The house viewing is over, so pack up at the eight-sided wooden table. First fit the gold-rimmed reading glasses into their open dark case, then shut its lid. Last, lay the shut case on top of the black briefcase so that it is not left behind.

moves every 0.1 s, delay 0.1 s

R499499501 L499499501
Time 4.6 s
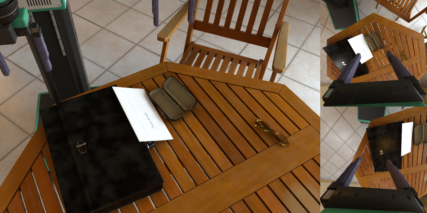C551 R425627383500600500599500517080e361579420 L507630432500600500599500517080e496589504

R499502501 L499501501
R498508501e501510500 L499508501e500509499
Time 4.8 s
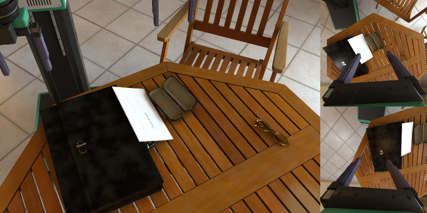C551 R425627383500600500599500517080e361580420 L507630433500600500599500517080e496589504

R498517501e501519500 L498516501e500519499
R499523501e501524500 L498523501e501524500
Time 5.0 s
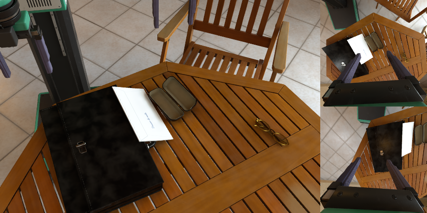C551 R424631383500600500599500517080e361583420 L507634433500600500599500517080e496593504

R499526501e499523498 L499526501e500523501
R499523501e500522499 L499523501e500521500
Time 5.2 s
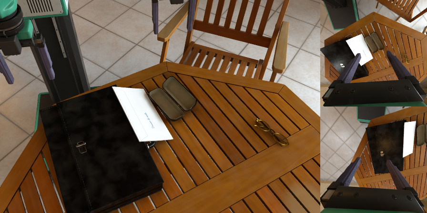C551 R425636383500600500599500517080e361588420 L507640432500600500599500517080e496597504

R498521501e501521500 L499520501e500521499
R498518501e501521501 L499519501e500521499
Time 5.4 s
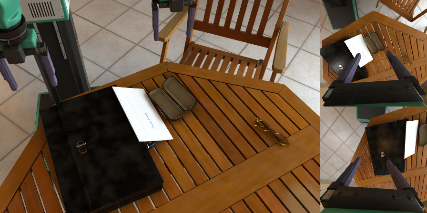C551 R425641383500600500599500517080e361593420 L507645432500600500599500517080e496602504

R498517501e502521501 L499517501e500521499
R499513501e504519502 L499512501e501520498
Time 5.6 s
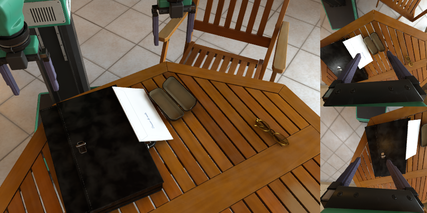C551 R425645383500600500599500517080e361597420 L507649432500600500599500517080e496606504

Re503511502 Le501512498
hold
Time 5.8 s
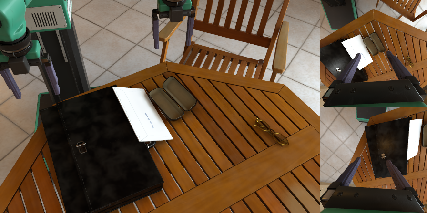C551 R425647383500600500599500517080e361600420 L507650432500600500599500517080e496609504

hold
hold
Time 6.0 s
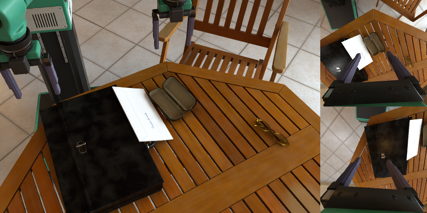C551 R425647383500600500599500517080e361599420 L507650432500600500599500517080e496609504

L499500501
hold
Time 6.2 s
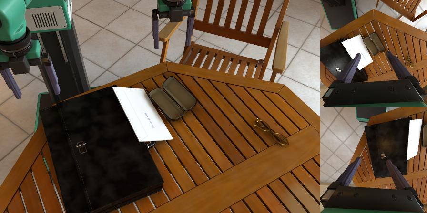C551 R425647383500600500599500517080e361599420 L507650433500600500599500517080e496609504

L502501498498499501500
L509503491494496502500
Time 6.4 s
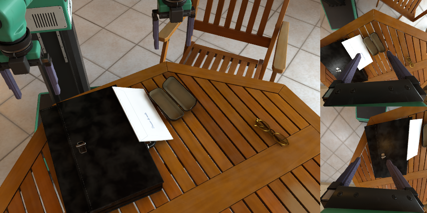C551 R425647383500600500599500517080e361599420 L507650432499600499598501518080e496609504

L520506482490492504500e506514496
L532511475486489506500e509522493
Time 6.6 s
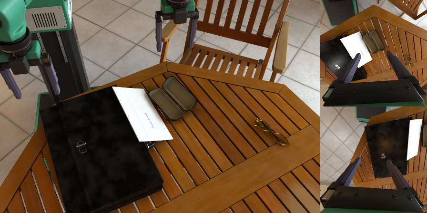C551 R424647383500600500599500517080e361599420 L511652428497600492597505523080e497611503

L543518469483486507500e509526491
L554526466482482506500e509528486
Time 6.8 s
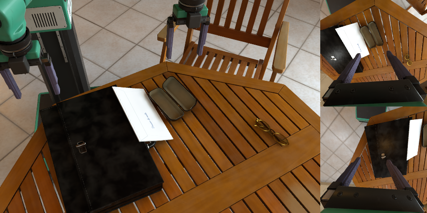C551 R425647383500600500599500517080e361599420 L520655422492598480594514531080e500617501

L562533465483480503500e508530482
L566540467485480500500e507529478
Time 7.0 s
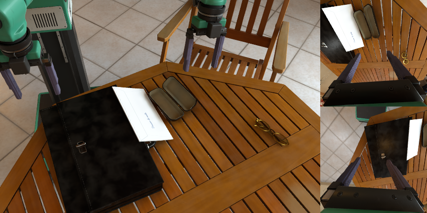C551 R425647383500600500599500517080e361600420 L533662415492594467588522542080e501624497

L566546471488481496500
L564547476491483491500e502525472
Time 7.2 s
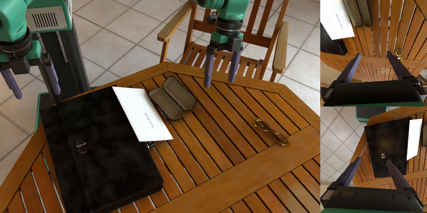C551 R425647383500600500599500517080e361599420 L547672408498591459582525551080e503630491

L560544481494485488500e500521470
L554535486497488485500e497514471
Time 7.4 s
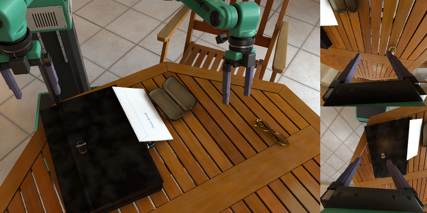C551 R425647383500600500599500517080e361599420 L560683404508589455578522559080e502634484

L547523489499491483500e497509471
L540513492501493483500e494504475
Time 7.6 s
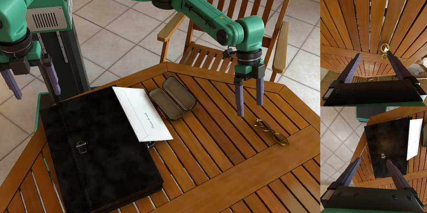C551 R425647383500600500599500517080e361599420 L570688402521587456576514564080e502636478

L531505494501496485500
L522500496501497488500
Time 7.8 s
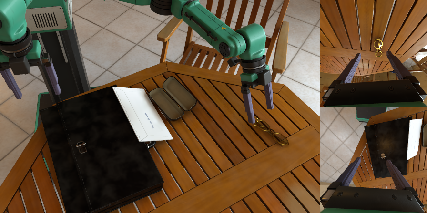C551 R425647383500600500599500517080e361599420 L577690400531585458575506566080e501637473

L512499498500498492500
L504498500
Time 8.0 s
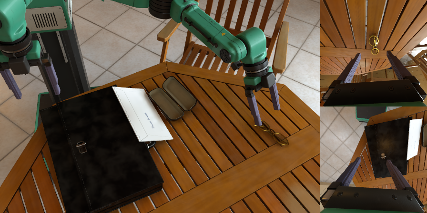C551 R425647383500600500599500517080e361599420 L580690399536583459574501567080e500638471

hold
L499498501
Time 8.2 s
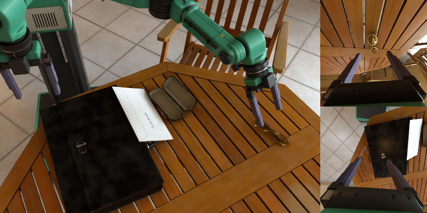C551 R425647383500600500599500517080e361599420 L581690400537583458574501567080e500638472

hold
L498500501500500500488
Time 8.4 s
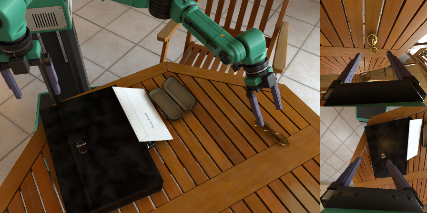C551 R425647383500600500599500517080e361599420 L581690399537583458574500567080e500638472

L497508502
L497517502500500499482
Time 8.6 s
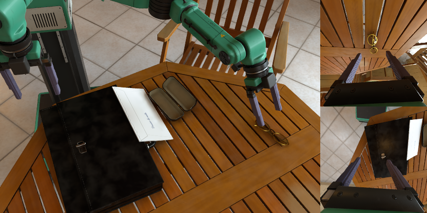C551 R425647383500600500599500517080e361599420 L581692400537583459574500567068e500638472

L497522502
L497522502500500500496
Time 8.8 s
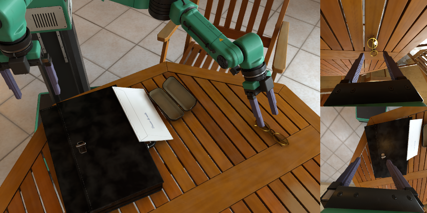C551 R425647383500600500599500517080e361599420 L581697400538583459574500567058e500640472

L498519501
L498514501
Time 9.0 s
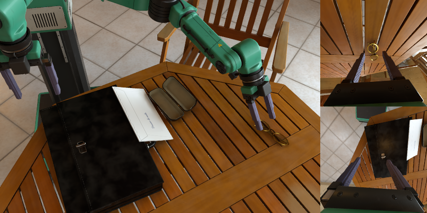C551 R425647383500600500599500517080e361599420 L580701400538583459574500567054e499641471

L498507501
hold
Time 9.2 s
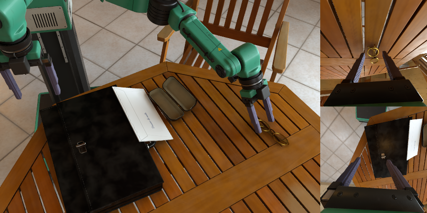C551 R425647383500600500599500517080e361599420 L580703400538583459574500567054e499642470

hold
L498498502500499499477
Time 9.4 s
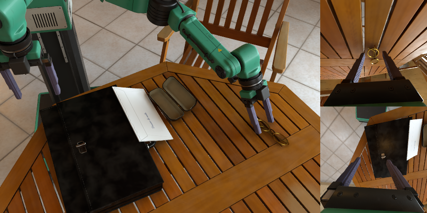C551 R425647383500600500599500517080e361599420 L580703400538583459574500567054e499642470

hold
L498499501500500500500
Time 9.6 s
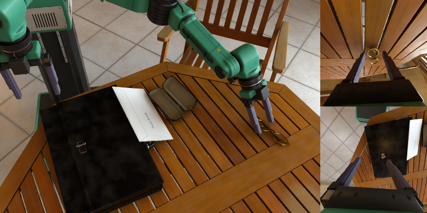C551 R425647383500600500599500517080e361599420 L580703400539583459573499568052e499642471

hold
hold
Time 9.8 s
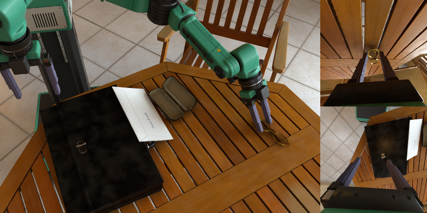C551 R425647383500600500599500517080e361599420 L580703400538583459574500568036e499642470

hold
L498498502500500500493
hold
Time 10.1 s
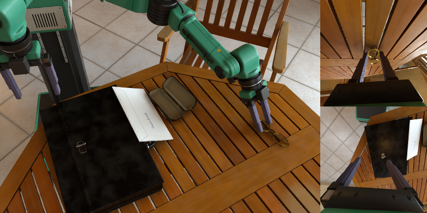C551 R425647383500600500599500517080e361599420 L580703400538583459574500568036e499642470

hold
L498498501500500500504
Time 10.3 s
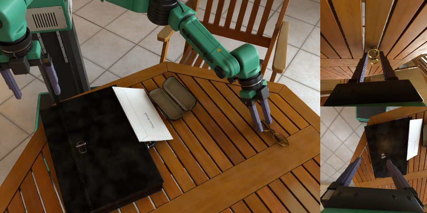C551 R425647383500600500599500517080e361599420 L580703400538583459574500568035e499642471

hold
hold
hold
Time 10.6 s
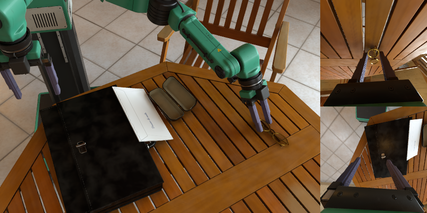C551 R425647383500600500599500517080e361599420 L580703400538583459574500568036e499642470

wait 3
L497497502
hold
hold
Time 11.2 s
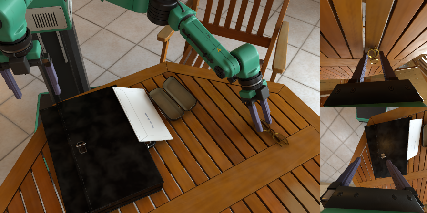C551 R425647383500600500599500517080e361599420 L580703400538583459574500568036e499642471

hold
hold
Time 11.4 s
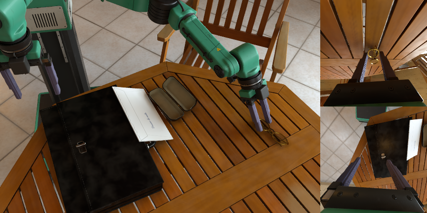C551 R425647383500600500599500517080e361599420 L580703400538583459574500568036e499642471

L496485502500505499500
L494471502500511499500
